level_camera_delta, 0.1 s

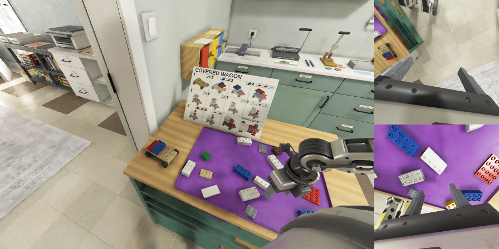R 297 488 205, 0 100 0, 98 0 18, 61. L -395 137 90, 0 100 0, -91 0 -41, 110. Base. Head -24 42. Camera 560, 0 67 74, 100 0 0

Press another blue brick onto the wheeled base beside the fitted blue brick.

R550505478500511500500 L500500500 B500500500
